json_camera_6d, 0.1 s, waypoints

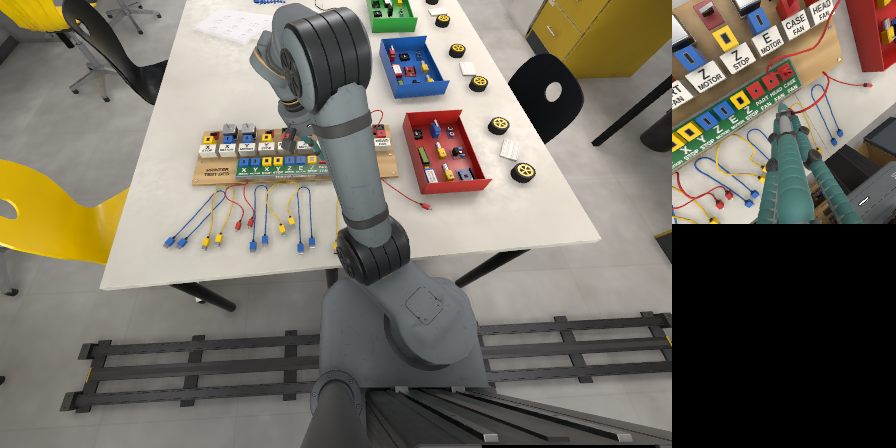R -26 -199 755, 29 36 89, 91 -40 -14, 14. Base. Head 0 63. Camera 699, 0 -45 -89
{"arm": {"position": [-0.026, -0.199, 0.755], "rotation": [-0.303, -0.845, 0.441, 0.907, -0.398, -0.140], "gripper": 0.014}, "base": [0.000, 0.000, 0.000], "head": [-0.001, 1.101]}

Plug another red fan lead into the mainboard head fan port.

{"arm": {"position": [-0.026, -0.216, 0.776], "rotation": [-0.178, -0.874, 0.452, 0.906, -0.325, -0.272], "gripper": 0.000}, "base": [0.000, 0.000, 0.000], "head": [-0.001, 1.101]}
